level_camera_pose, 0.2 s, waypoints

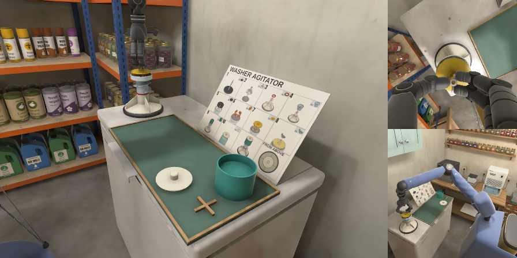R -235 227 1072, 0 100 1, 1 1 -100, 7, tips 0 -16 158, 15 14 159, -15 12 160. Base. Camera 453, 2 46 89, 100 -4 0
R441557518500600501501501400007t500500500i500500500m500500500 B500500500

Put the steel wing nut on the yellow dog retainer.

R441558518500600501501501400000t500502499i500498499m500498500
